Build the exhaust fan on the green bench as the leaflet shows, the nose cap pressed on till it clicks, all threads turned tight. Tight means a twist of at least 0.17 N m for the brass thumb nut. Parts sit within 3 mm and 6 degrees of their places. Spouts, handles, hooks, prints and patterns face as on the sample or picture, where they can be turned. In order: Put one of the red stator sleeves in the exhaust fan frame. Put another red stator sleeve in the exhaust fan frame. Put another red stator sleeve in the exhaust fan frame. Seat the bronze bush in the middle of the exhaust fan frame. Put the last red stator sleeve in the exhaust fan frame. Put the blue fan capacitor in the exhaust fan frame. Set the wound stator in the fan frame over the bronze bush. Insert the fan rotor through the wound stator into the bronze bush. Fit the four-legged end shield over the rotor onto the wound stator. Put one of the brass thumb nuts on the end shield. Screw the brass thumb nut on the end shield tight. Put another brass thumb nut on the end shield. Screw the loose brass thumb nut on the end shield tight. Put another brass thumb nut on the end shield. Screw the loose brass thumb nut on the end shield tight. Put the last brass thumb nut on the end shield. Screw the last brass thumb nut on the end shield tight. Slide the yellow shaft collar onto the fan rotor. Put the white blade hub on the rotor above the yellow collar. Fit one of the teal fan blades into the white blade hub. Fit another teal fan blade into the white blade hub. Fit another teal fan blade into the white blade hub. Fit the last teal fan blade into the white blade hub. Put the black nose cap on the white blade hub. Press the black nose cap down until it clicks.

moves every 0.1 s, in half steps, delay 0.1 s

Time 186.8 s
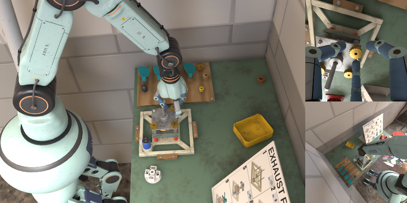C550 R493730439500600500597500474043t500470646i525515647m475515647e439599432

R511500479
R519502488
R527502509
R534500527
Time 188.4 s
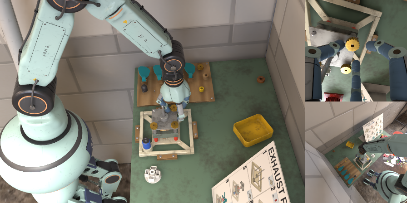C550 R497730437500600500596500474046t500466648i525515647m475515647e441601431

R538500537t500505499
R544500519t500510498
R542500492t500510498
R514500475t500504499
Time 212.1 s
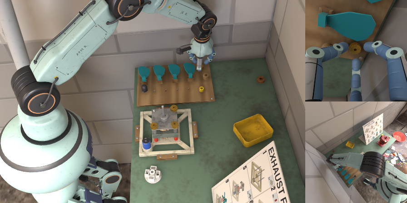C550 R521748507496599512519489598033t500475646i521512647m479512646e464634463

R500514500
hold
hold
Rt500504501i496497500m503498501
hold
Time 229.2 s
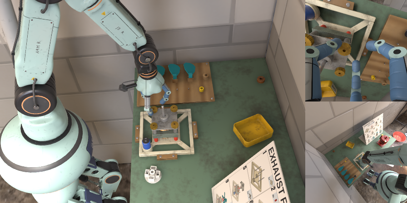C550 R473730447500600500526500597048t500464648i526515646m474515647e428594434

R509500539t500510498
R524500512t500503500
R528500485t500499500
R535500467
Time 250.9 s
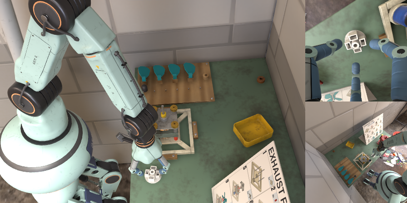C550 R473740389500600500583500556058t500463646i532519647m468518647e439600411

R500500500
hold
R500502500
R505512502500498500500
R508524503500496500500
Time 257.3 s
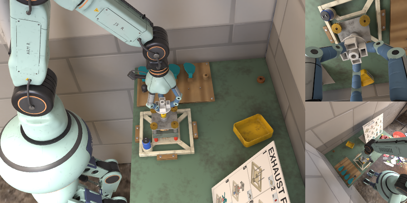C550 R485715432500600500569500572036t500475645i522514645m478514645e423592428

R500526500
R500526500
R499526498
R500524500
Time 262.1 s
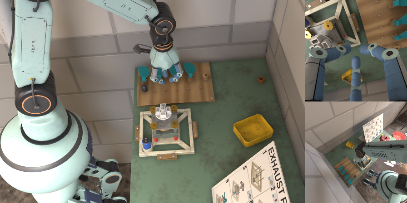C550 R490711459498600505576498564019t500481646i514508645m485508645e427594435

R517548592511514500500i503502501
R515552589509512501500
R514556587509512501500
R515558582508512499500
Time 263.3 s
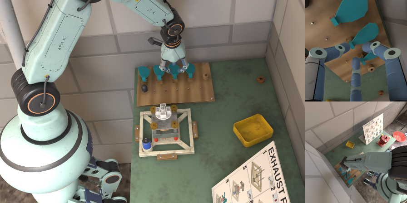C550 R495735493499599516586493551028t500478647i519511647m481511647e446609451

R497538499
R498542501
R500536500
R500520500
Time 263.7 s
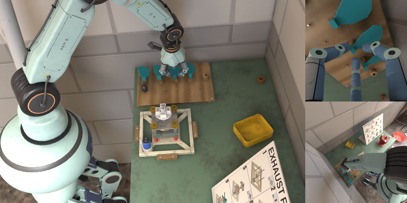C550 R495743493500599515586492551028t500478647i519511647m481511647e450612454

hold
hold
Rt500506500i496498500m505497500
hold
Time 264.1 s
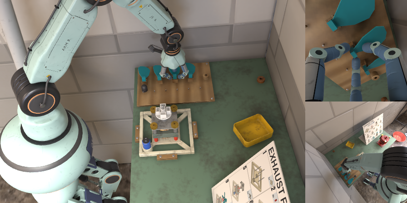C550 R495744493500599515586492551027t500479647i518511647m482511647e450613454

Rt500506500i496497500m505497500
R499502498t500506500i496497500m505497500
Rt500501500i496497500m505497500
Rt500500499i496496500m501499499
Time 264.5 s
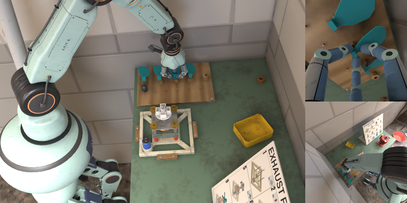C550 R494744493500599516586492551016t500484648i514510647m487508648e450613454

Ri496496500
Ri496496500
Ri496496500
Ri496496500
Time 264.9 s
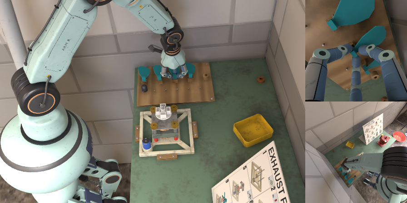C550 R495744493500599516586492551014t500483647i509508647m487508647e450613454

Ri496496500
Ri497495500
Ri499496500
Rt500508497i494493495m509495496
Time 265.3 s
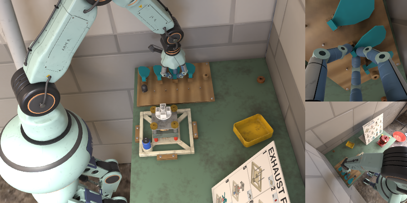C550 R495744493500599516586492551011t500483647i504506646m487508647e450613454

Rt500515492i486489488m518490489
Rt500520489i480486483m523487484
Ri482487485
Ri483487486m520486485
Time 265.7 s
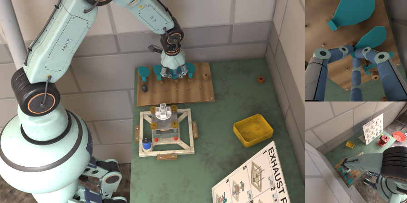C550 R495744493500599516586492551005t500485646i502504644m490507645e450613454

hold
Ri484487487
hold
R500498500
R500478500
R499452496t500516492i487489490m517488488
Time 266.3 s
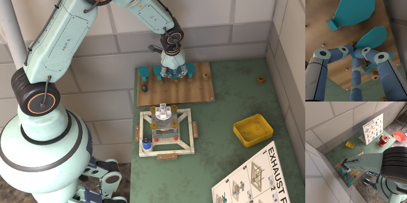C550 R495742493500599515586492551005t500485646i502504644m489507645e449612453

R497426486t500513494i491492493m514490491
R495412472
R490412446t500514493i490491492m515489490
R486422424t500516491i488490490m517488488
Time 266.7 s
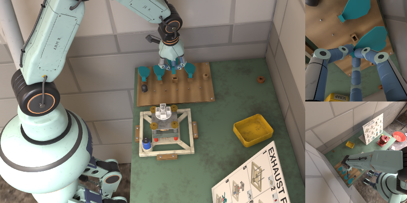C550 R493725486500599516586492551006t500485646i502504644m489507645e439602445

R485430416500502500500t500518490i486489489m519487487
R484434414t500519489i485489487m520486485
R482436410501500502500i485489488
R483438408
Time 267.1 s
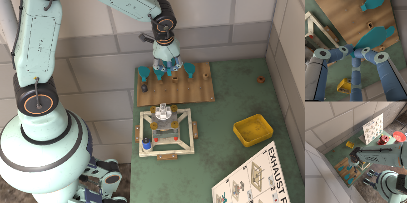C550 R490710467501599517586491550005t500485646i501504644m489506645e425593434

R481446402501500502500
R481460400
R482486400
R485512405
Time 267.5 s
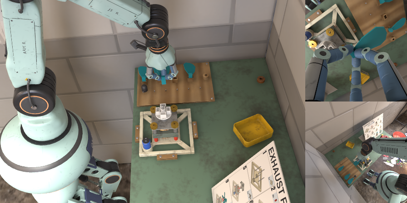C550 R486701446500598518586491550005t500485646i501504644m489506645e415589428

R488532432
R495538465
R499526486t500516491i489490491m517486487
R499510496t500513494i493493495m513488491
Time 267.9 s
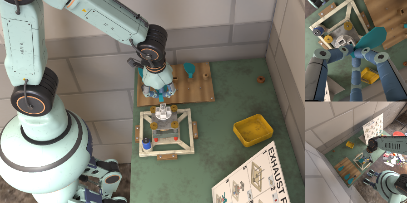C550 R484708436500598518586491550005t500485646i501504644m489506645e417590427

R500502500500502500500
R500500500t500514493
hold
R500502500
R503506503497498503500
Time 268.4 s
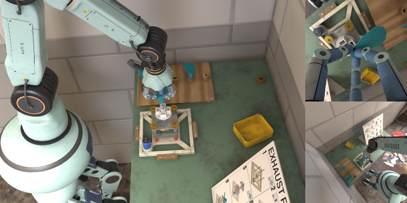C550 R484708436500598518587491549006t500484646i502504644m489506645e417590427

R508510503496498506500
R507508502
R503504501498500501500
hold
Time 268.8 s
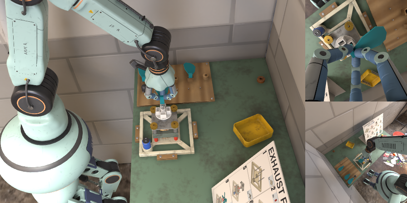C550 R485709437497599516586495550006t500484646i502504644m489506645e420591427

hold
hold
R500502500
R500506500503500501500
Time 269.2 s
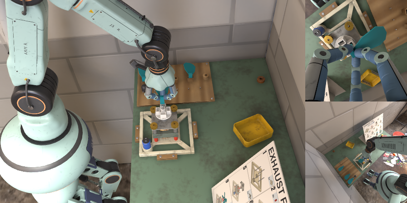C550 R485710437497599515586495550006t500484646i502504644m489506645e420591427

R500508500
R500510500
R498512501
R500510500t500515492i493494495m513488490
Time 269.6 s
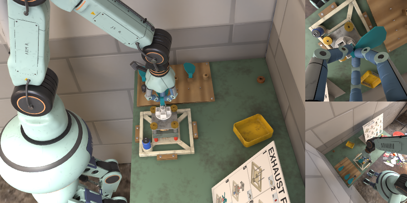C550 R485712437497599516586495550006t500484646i502504644m489506645e422591427

R500506500
Rt500516492i492493495m514487490
Rt500518490i490492493m516486488
Rt500519489i488490491m518484486
Rt500520488i487490490m519484485
R500504500
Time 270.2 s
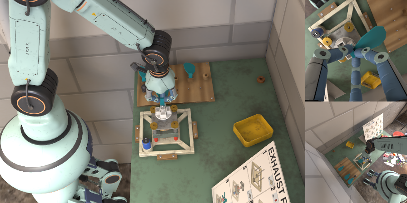C550 R485712437497599516586495550005t500485646i502504644m489506645e422591427

R500508500
R500512500
R499514498
R499516498
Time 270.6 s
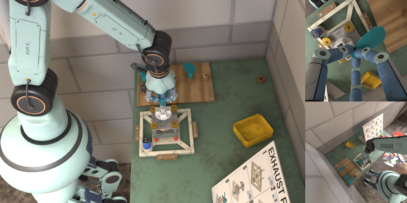C550 R485713437497599517586494550005t500485646i502504644m489506645e423592427

R499518498
R499518498
R499518498i488490492m519483485
R499520498498500501500
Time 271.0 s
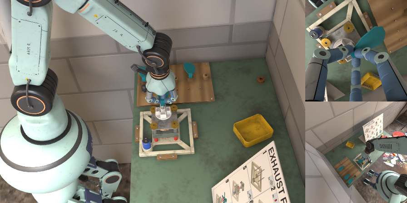C550 R485715437497599517586494550005t500485645i502504644m489506645e424592427

R500520500
R500520500
R499518498
R499514496t500518491i483488486m521488486
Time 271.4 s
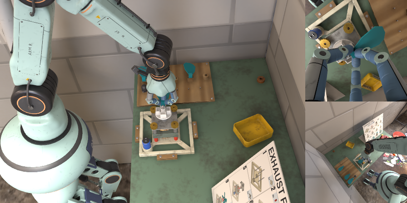C550 R485716437497599516586495550005t500485645i502504644m489506645e426593427

R499510496
R499504496
R499500496
hold
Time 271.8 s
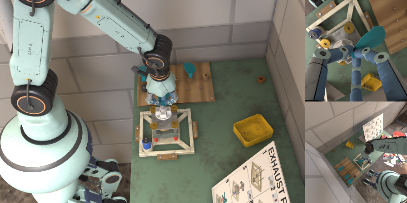C550 R485716437497599516586495550005t500485646i501504644m490507645e425592427

hold
R499500498t500514493i487490490m516490490
R499496498t500505498i495496497m506496497
R500492500t500499500i501500500m499500500
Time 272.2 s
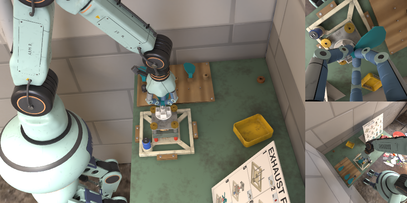C550 R485716437497599516586495550006t500485646i502504644m489507645e425592427

R500490500t500497500i503502500m497501500
R500484500t500495499i504503499m496502499
R500480500
Rt500498500i507503501m498501500
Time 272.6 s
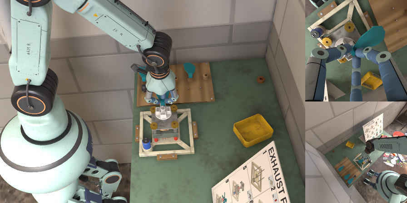C550 R485713437497599516586495550014t500480646i505506644m486509645e423592427

R500496500t500501501i510504502m498501501
Ri510503502
Rt500501500m498500501
R501498502t500498500i506502501m497501501
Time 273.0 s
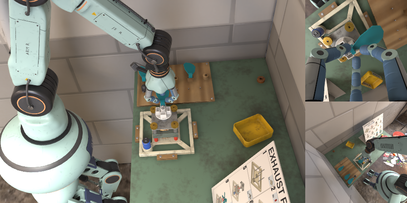C550 R485712437497599516586495550021t500481647i515510646m484510646e422591427

R503482507
R510468520
R520470546t500499500
R533480573
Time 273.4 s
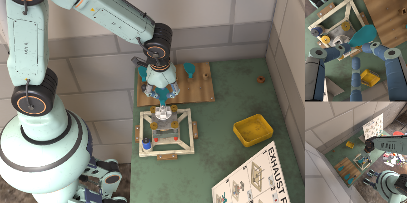C550 R487707442497599516586495550027t500479647i518511646m482511646e421591428

R541494589
R543510593501500497500
R539526590
R538536588501502497500
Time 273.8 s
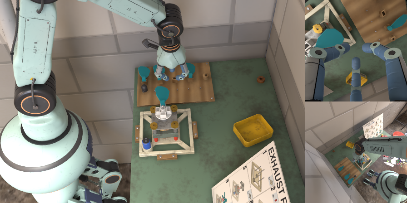C550 R496709461497599515586495550027t500478646i519511646m482511647e430595433

R539546584
R538554582
R537556580501500497500
R537558578
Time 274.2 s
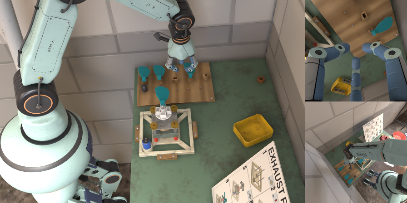C550 R504719479498599514587494550027t500478646i519511646m482511647e442603443

R533562573501502497500
R528562562
R520556540
R509546518
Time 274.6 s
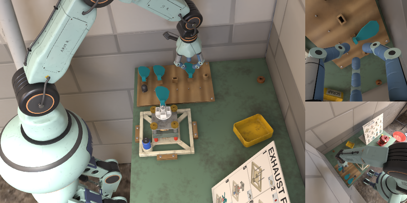C550 R510732492499599514587494549027t500478646i519511646m482511647e452613452

R502526506
R500510500
hold
hold
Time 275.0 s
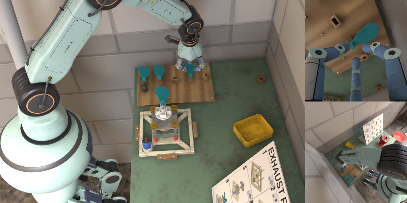C550 R510736493499599515587493549027t500478646i519511646m482511647e454615452

R499518498501498497500
R497536499501496497500
R497542499
R500534500
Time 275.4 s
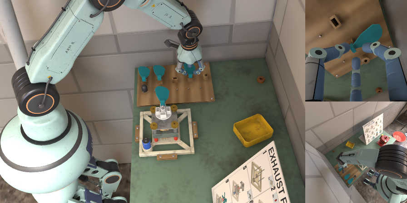C550 R510742493500599515586492551027t500478646i519511646m482511647e456618454

R500520500
hold
hold
Rt500505500i497498500m504498500
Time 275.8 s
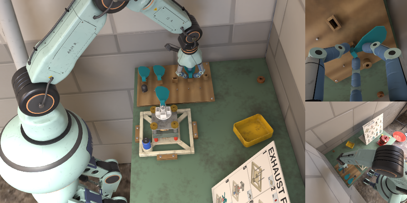C550 R510744493500599515586492550027t500478646i519511646m482511647e457619454

R500502500
Rt500505500i496498500m504497500
Rt500505500i496497500m504497500
Rt500505500m504497500
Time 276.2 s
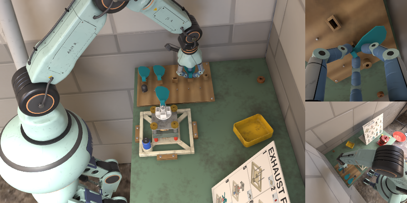C550 R510744493500599516586492550018t500483647i515510646m486508647e457619454

Rt500499500i497497500m505498500
R500502500t500499499i497497500m500500499
Ri497497500m500500499
Ri497497500
Ri497497500
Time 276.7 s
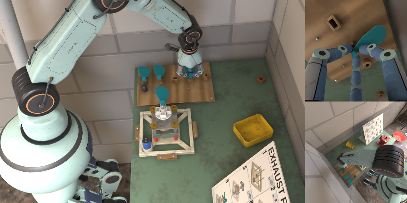C550 R510744493500599516586492550016t500482647i511508646m486508647e457619454

Ri497496500
Ri497496500
Rt500504498i496496497m506497497
Rt500512495i489491492m515491492
